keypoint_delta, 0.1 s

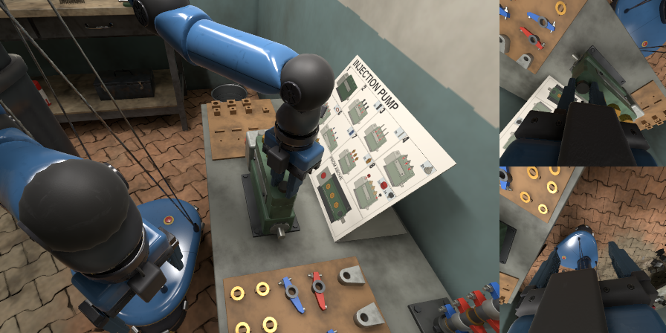R -136 409 123, 0 100 0, -56 0 -83, 94. L 82 410 325, 0 100 0, -68 0 74, 29. Base. Camera 590, 2 74 67, 100 -3 0

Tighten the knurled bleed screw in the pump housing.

R500500500 L500500501487501480513501519 B500500500
